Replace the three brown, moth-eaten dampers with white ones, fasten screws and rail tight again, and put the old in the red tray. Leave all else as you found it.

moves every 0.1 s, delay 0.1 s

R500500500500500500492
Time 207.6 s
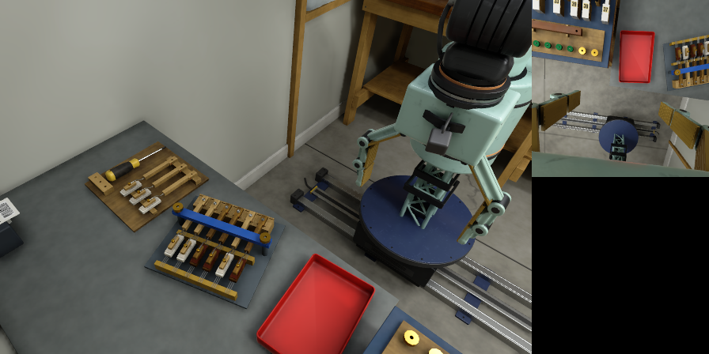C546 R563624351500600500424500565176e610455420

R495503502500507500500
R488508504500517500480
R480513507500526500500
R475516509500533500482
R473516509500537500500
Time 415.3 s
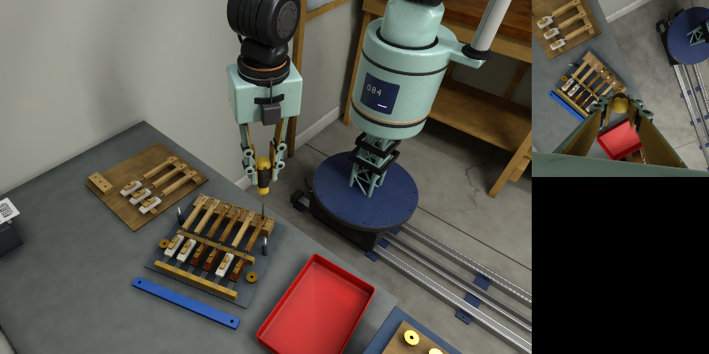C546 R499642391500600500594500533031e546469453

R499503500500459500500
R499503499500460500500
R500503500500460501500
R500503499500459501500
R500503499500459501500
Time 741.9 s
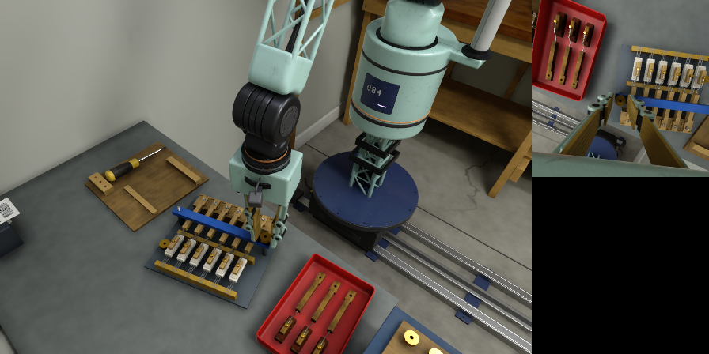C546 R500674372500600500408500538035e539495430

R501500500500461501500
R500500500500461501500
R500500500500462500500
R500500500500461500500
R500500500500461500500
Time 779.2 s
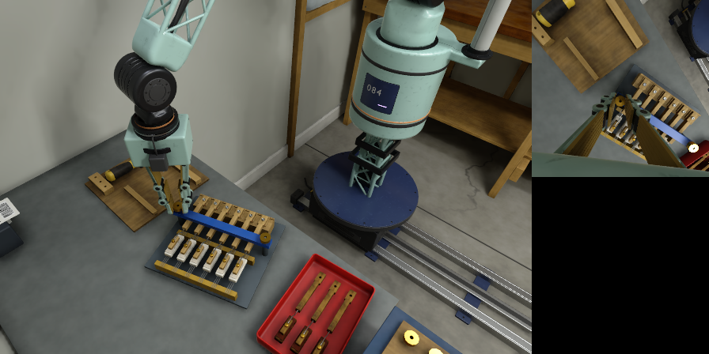C546 R446674395500600500600500499023e508506449

R501499499499540500500
R501498499499535500500
R500498499500519500500
R500498499500506500500
hold
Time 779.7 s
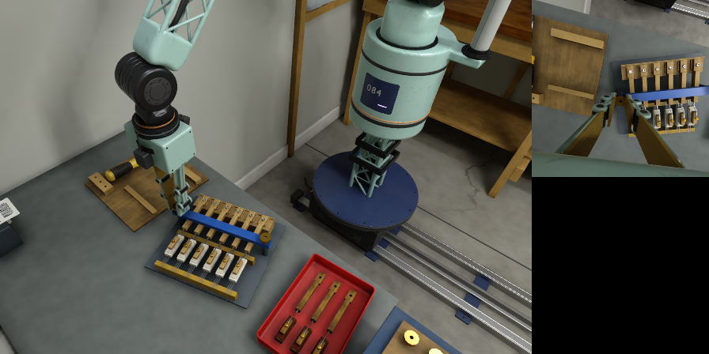C546 R446674395500600500580500440023e508505449

hold
R501498499500500500512
hold
hold
hold
hold
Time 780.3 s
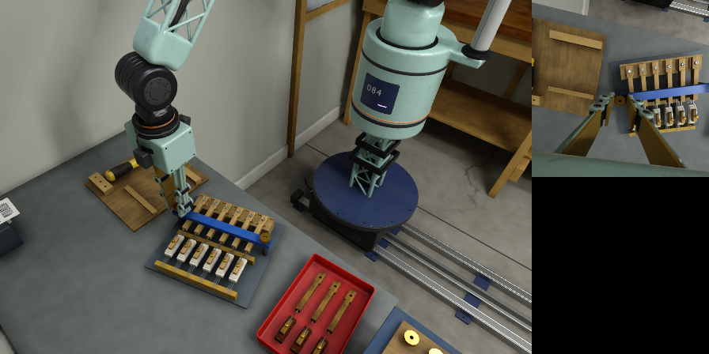C546 R446674394500600500580500439035e508505449

hold
hold
hold
R500500500500483500500
R499500500500466500500
R499500500500460500500
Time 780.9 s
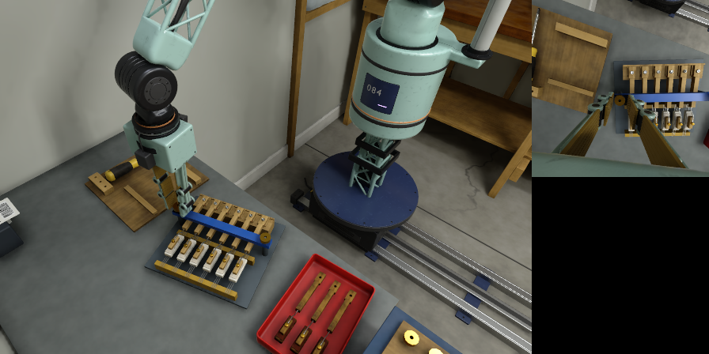C546 R446674394500600500589500455035e508505449

R500500501500460500500
R501500500500460500500
R500500500500461500500
R500500500500461500500
R500500500500460500500
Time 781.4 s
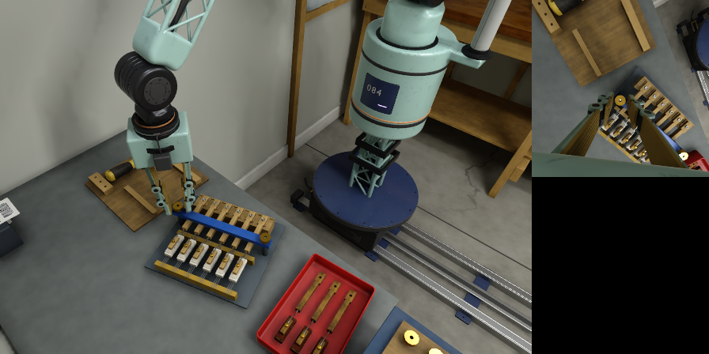C546 R446674394500600500596500530035e508505449

R500500500500460500500
R500500500500461500500
R500500500500461500500
R500500500500461500500
R500501500500461500500
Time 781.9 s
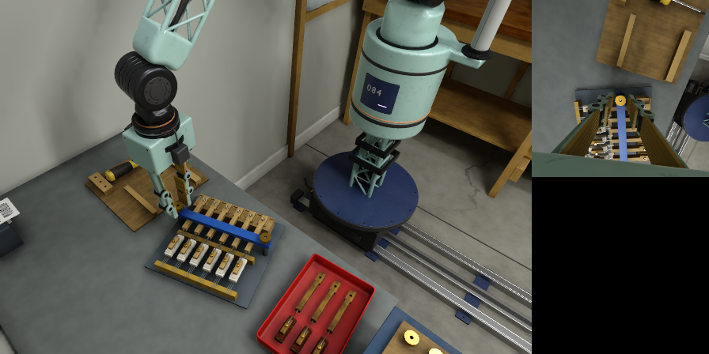C546 R446674394500600500548500588035e508505449

R500501500500461500500
R500500500500461500500
R500500500500461500500
R500500500500460500500
R500500500500460500500
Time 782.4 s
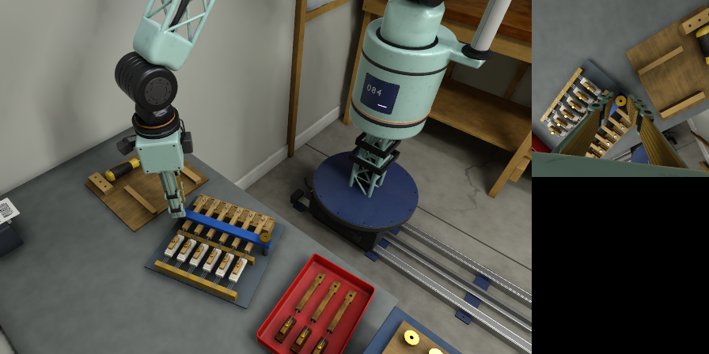C546 R446674394500600500474500597035e508505449

R500500500500461500500
R499500500500461500500
R499500500500460500500
R500500501500460500500
R500500501500461500500
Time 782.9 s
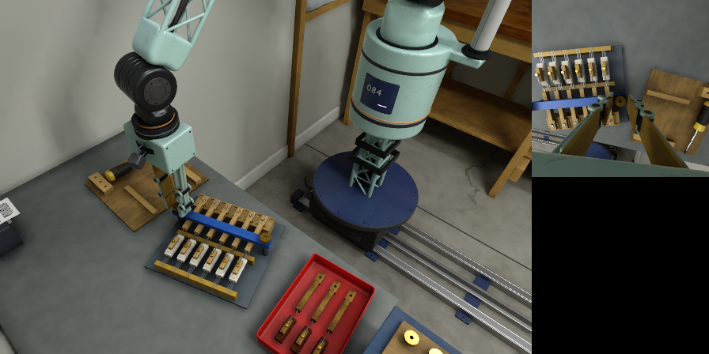C546 R446674394500600500414500551035e508505449

R500500500500461500500
R500500500500461500500
R500500500500461500500
R500500500500461500500
R500500500500460500500
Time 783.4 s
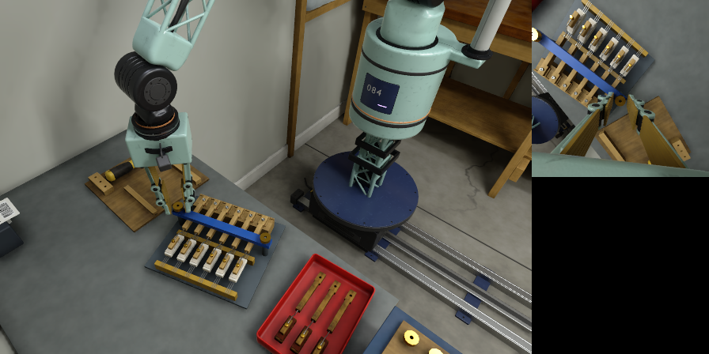C546 R446674395500600500402500478035e508505449

R500500500500461500500
R500501500500461500500
R500501500500465500479
R500500500500481500500
hold
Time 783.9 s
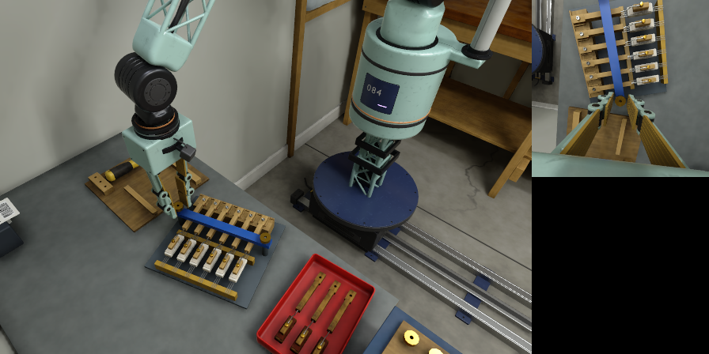C546 R446674395500600500439500421035e508506449

hold
hold
hold
R500500500500505500500
R500500500500520500500
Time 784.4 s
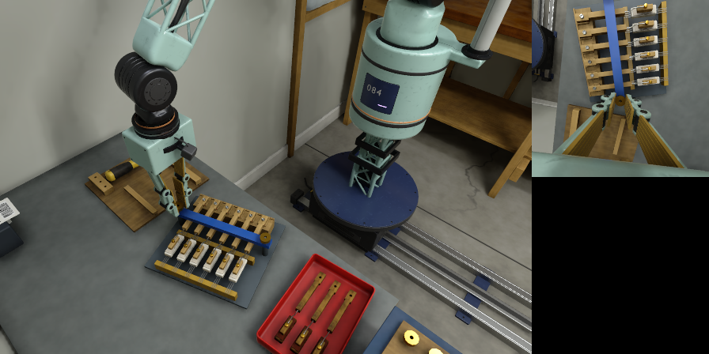C546 R446674395500600500439500421023e508505449

R500500500500534500500
R500500500500539500500
R500500500500539500500
R500500500500540500500
R500500500500540500500
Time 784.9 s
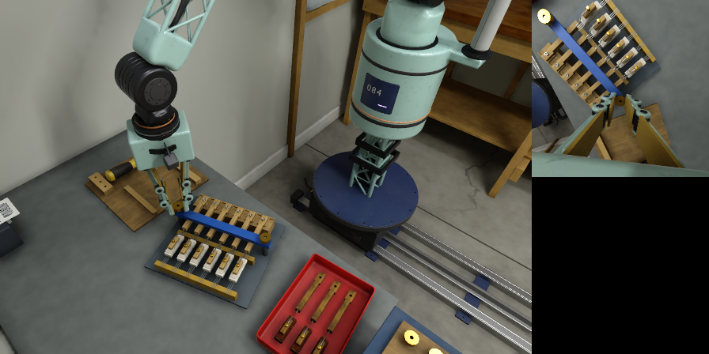C546 R446674395500600500403500475023e508505449

R500500500500539500500
R500500500500539500500
R500500500500539500500
R500500500500539500500
R500500500500540500500
